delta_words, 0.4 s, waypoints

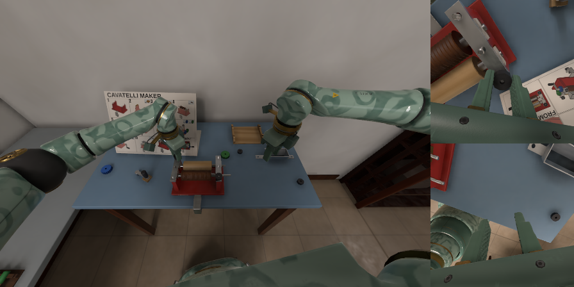R 193 394 303, -2 100 0, 81 1 59, 36. L -157 467 355, 0 100 -1, -70 0 72, 24. Base. Camera 590, 0 74 67, 100 0 0

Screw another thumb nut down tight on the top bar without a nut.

R right 0 L up 1 cw 50 close 24 B500500500
